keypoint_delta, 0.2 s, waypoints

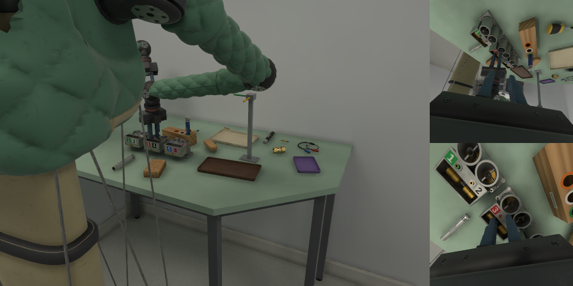R -281 576 1407, -4 100 6, 80 0 61, 20. L -317 398 1576, 21 75 -62, 95 0 31, 30. Base. Camera 658, -1 40 92, 100 1 0

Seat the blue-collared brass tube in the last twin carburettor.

R504480501494499494512499503 L500500500 B500500500
